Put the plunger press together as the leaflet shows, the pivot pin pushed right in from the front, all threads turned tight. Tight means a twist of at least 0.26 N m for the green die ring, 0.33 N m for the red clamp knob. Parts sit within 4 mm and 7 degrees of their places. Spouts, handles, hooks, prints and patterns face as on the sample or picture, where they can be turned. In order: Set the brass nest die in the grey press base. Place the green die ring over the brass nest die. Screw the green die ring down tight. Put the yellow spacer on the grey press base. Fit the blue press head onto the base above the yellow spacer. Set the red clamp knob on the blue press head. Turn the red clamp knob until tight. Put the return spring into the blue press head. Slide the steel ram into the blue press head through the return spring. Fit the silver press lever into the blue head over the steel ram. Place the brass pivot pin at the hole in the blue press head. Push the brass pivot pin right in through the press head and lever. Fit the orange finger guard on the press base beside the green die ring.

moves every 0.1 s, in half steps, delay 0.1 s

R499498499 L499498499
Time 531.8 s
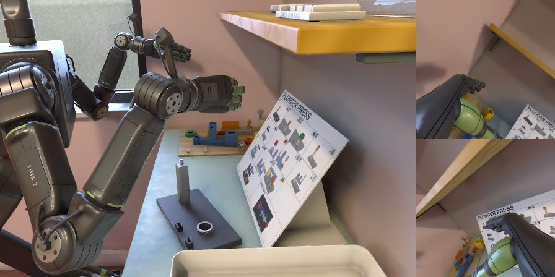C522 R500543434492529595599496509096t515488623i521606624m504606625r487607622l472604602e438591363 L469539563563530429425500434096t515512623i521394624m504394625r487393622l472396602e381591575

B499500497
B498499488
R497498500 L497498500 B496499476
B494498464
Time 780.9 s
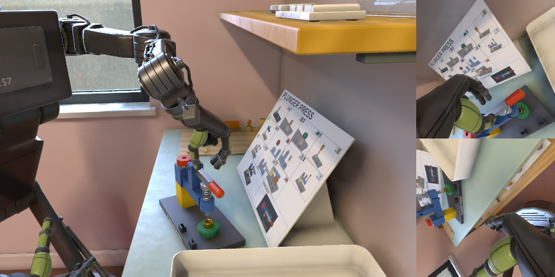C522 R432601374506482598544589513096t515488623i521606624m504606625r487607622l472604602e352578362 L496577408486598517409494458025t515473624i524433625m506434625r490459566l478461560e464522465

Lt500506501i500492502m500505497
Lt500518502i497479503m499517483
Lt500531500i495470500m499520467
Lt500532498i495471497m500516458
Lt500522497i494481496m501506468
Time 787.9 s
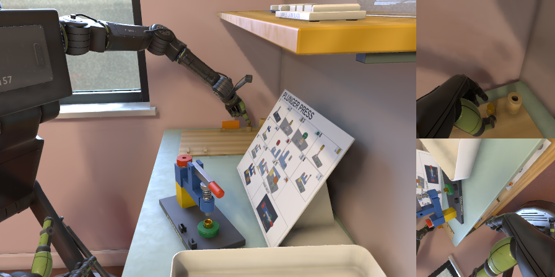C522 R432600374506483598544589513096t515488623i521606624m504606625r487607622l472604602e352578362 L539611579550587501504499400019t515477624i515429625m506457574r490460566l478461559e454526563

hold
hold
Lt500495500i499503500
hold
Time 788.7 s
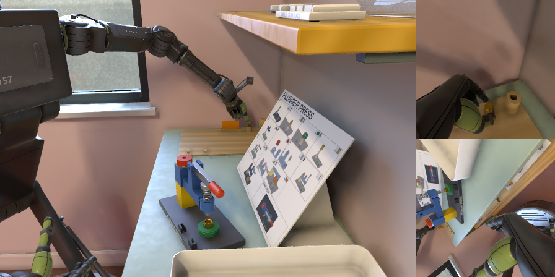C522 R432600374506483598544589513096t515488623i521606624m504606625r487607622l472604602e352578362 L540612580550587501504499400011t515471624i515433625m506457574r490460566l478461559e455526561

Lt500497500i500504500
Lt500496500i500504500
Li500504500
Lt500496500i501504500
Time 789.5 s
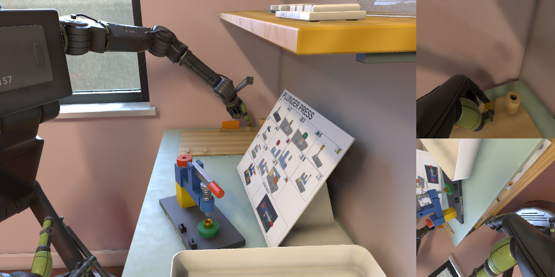C522 R432600374506483598544589513096t515488623i521606624m504606625r487607622l472604602e352578362 L540612580550587501504499400003t515466624i516439625m507457573r490460564l479461558e455526562

Lm500500497r500500497
Lm500500497r500500497l501500498
Lt502485495m500500497r500500497l500500498
L497494497
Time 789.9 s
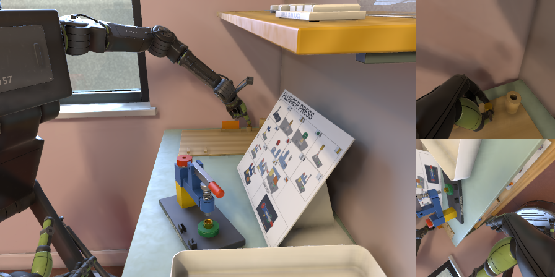C522 R432600374506483598544589513096t515488623i521606624m504606625r487607622l472604602e352578362 L540612580550587501504499400003t515466624i516439625m507456569r490460561l479461556e455526561

L497482500m500500497r500500497l500500498
L497468500
L494458497501502501500m500500497r500499498l500499498
L493450493500506503500
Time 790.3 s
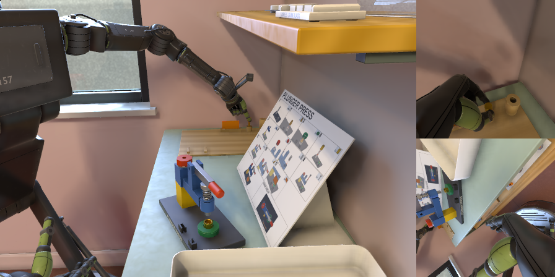C522 R432600374506483598544589513096t515488623i521606624m504606625r487607622l472604602e352578362 L539608579550587501504500400003t515466624i516439625m507456566r491460558l479461553e454525563

L486448486498514507500m500499498r499499499l500499499
L481452480498520510500
L485468484498514507500m500499498r499499499l500499499
L494486494500506503500
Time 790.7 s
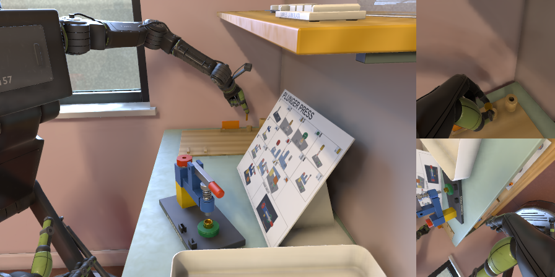C522 R432600374506483598544589513096t515488623i521606624m504606625r487607622l472604602e352578362 L537598576545589496493499400003t515466624i516439625m507455564r490459557l478459552e448521569

hold
L499498499r500498499
L494494497499502501500
L483476483498514507500
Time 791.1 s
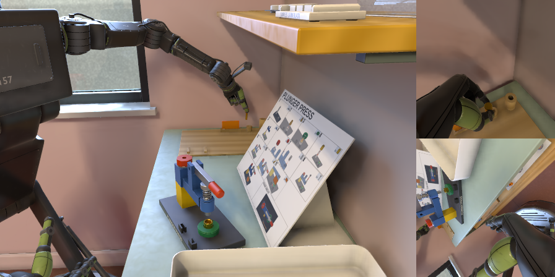C522 R432600374506483598544589513096t515488623i521606624m504606625r487607622l472604602e352578362 L537598576544590495491499400004t515466624i516439625m507455562r490457556l478459551e447520570

L474456464498526513500
L467450454500532517500
L465454450501532518500
L468460447503532517500
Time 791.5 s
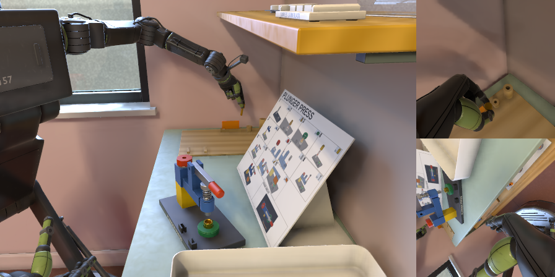C522 R432600374506483598544589513096t515488623i521606624m504606625r487607622l472604602e352578362 L531590568532594487473496404003t515466624i516439625m507455562r490457556l478459551e441518574

L470462443503534517500
L468466442503534517500
L467470440504532516500
L466474439507532516500
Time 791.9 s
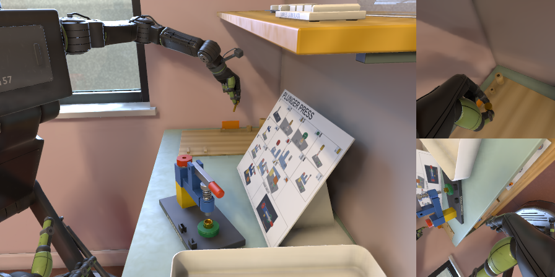C522 R432600374506483598544589513096t515488623i521606624m504606625r487607622l472604602e352578362 L524583555516597483450493413003t515466624i516439625m507455562r490457556l478459551e437517577

L467474437507532516500
L468476436507532516500
L468478433507534516500
L468482433508534514500
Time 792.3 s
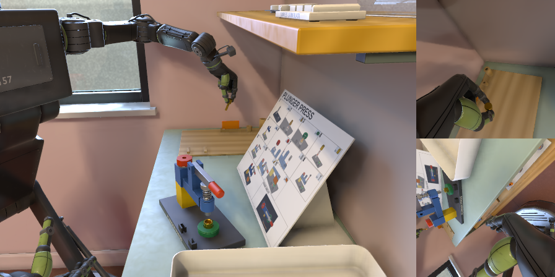C522 R432600374506483598544589513096t515488623i521606624m504606625r487607622l472604602e352578362 L516578542501599487432491427004t515466624i516439625m507455562r490457556l478459551e437517577

L468482433510532513500
L467484432511532514500
L467486432513532513500
Re501500499 L467488432513532513500e533492476
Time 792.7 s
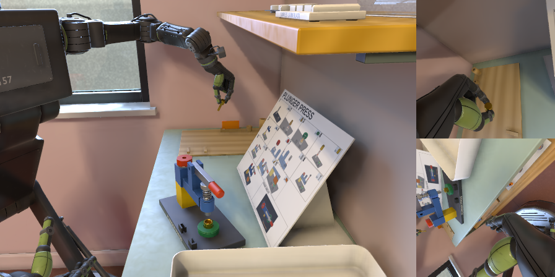C522 R432600374506483598544589513096t515488623i521606624m504606625r487607622l472604602e352578362 L509575528488599496417488446004t515466624i516439625m507455562r490457556l478459551e441517574

L467488432513532510500
L469486430513534510500
L467492432515534510500
L469492430514532509500
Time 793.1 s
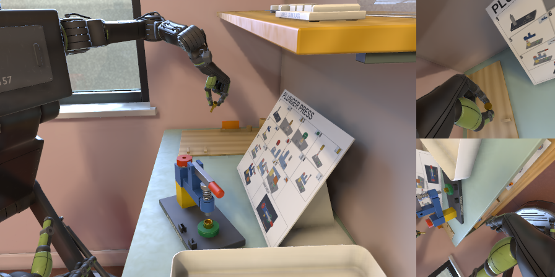C522 R432600374506483598544589513096t515488623i521606624m504606625r487607622l472604602e352578362 L502573514481598510407485467003t515466624i516439625m507455562r490457556l478459551e448515569

L467492429515532507500
L467494429515532507500
L467496429515532507500e545486446
L467496429515532504500e545484437
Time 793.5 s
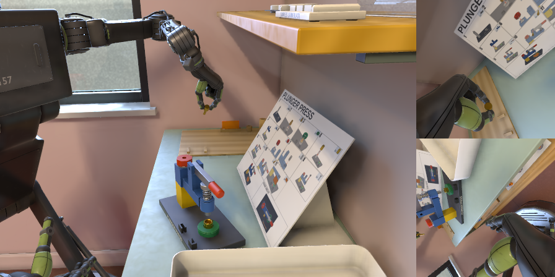C522 R432600374506482598544589513096t515488623i521606624m504606625r487607622l472604602e352578362 L495572499480594526402482488003t515466624i516439625m507455562r490457556l478459551e458514559

L469496430517532503500
L469500430517532503500
L469500430516532502500
L467500429517534500500
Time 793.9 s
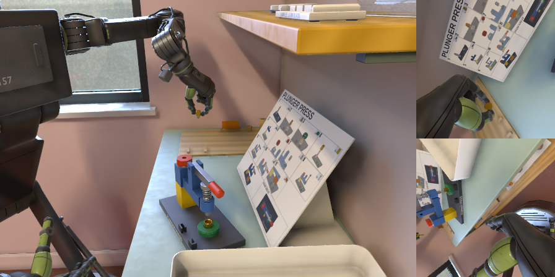C522 R432600374506482598544589513096t515488623i521606624m504606625r487607622l472604602e352578362 L489572484486590542403480510003t515466624i516439625m507455562r490457556l478459551e467511545

L467500429516534499500e530488416
L469502430516532499500
L470502432517532497500
L469506430516532496500e514492405
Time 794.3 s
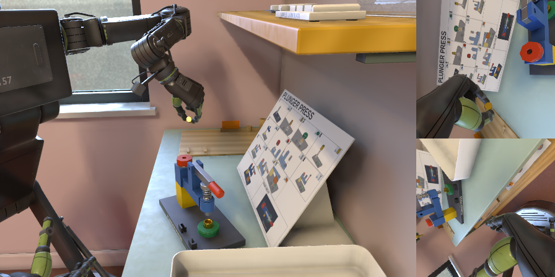C522 R432600374506482598544589513096t515488623i521606624m504606625r487607622l472604602e352578362 L483572469499583555408478531003t515466624i516439625m507455562r490457556l478459551e474510527

L469506430516532496500e508476408
L470506432514532495500e501480407
L471506433516532493500e497492411
L471508433514532492500e491500411
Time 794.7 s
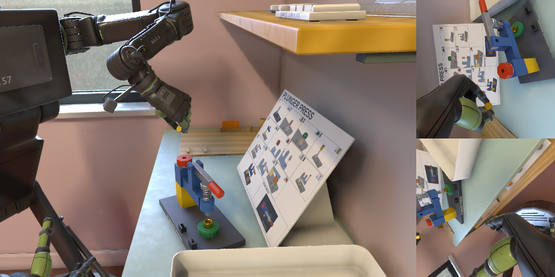C522 R432600374506482598544589513096t515488623i521606624m504606625r487607622l472604602e352578362 L478574454517576563417476550003t515466624i516439625m507455562r490457556l478459551e476506507

L471510433514534492500
L474512433513534490500
L477514433513532490500
L478514435513532490500
